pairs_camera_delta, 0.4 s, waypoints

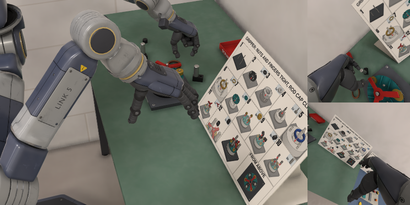R 15 20 820, 2 77 64, 96 -19 20, 96, tips 15 -12 123, 21 106 124, 4 106 125, -13 107 122, -28 104 102. L 103 -161 1343, 3 76 65, -99 13 -11, 20, tips 15 -23 124, 15 -71 125, 6 -43 74, -10 -40 66, -21 -39 60. Base. Camera 865, -2 -77 -64

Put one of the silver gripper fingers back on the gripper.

R: position x=+0 y=+0 z=+0 thumb thumb_x=+0 thumb_y=+0 thumb_z=+0 | L: position x=+30 y=+9 z=+32 rotation rx=-0.7 ry=+4.1 rz=+2.4 grip=-8 thumb thumb_x=+0 thumb_y=-3 thumb_z=-1 index index_x=+0 index_y=+5 index_z=+0 middle middle_x=+0 middle_y=+0 middle_z=-1 ring ring_x=+0 ring_y=+0 ring_z=-1 little little_x=+0 little_y=+0 little_z=-1
